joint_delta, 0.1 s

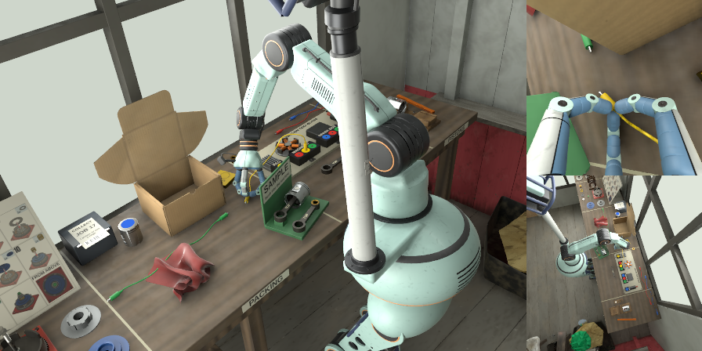R joints 3 52 92 33 57 28, 447 91 7, -31 47 -82, 46 -68 -57, 7, tips 0 -12 131, 9 5 132, -10 5 132. Torso joints 300. Base. Camera -510 840 947, 62 -53 -58, -70 -70 -11

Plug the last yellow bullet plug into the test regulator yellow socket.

R501479508496512507493t500501500i496498498m504498497 B500500500
